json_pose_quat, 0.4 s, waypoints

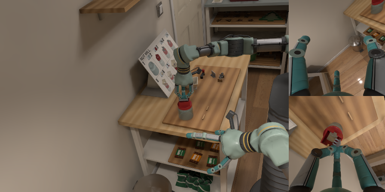R 598 52 171, 10 0 -100, -41 91 -4, 0, tips 0 -9 147, 6 4 145, -6 4 146. L 362 433 282, 84 -13 -52, -21 -97 -9, 142, tips 0 82 147, 71 -41 147, -71 -41 147. Base. Camera 147 1037 986, 46 -67 -58, -87 -45 -18
{"right": {"position": [0.598, 0.052, 0.171], "rotation": [0.048, -0.211, 0.976, -0.012], "gripper": 0.000, "thumb": [0.000, -0.009, 0.147], "index": [0.006, 0.004, 0.145], "middle": [-0.006, 0.004, 0.146]}, "left": {"position": [0.362, 0.433, 0.282], "rotation": [0.011, 0.865, -0.115, 0.488], "gripper": 0.142, "thumb": [0.000, 0.082, 0.147], "index": [0.071, -0.041, 0.147], "middle": [-0.071, -0.041, 0.147]}, "base": [0.000, 0.000, 0.000]}

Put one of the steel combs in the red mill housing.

{"right": {"position": [0.596, 0.052, 0.164], "rotation": [0.047, -0.207, 0.977, -0.013], "gripper": 0.004, "thumb": [-0.001, 0.009, 0.137], "index": [-0.002, -0.010, 0.137], "middle": [0.003, -0.010, 0.137]}}
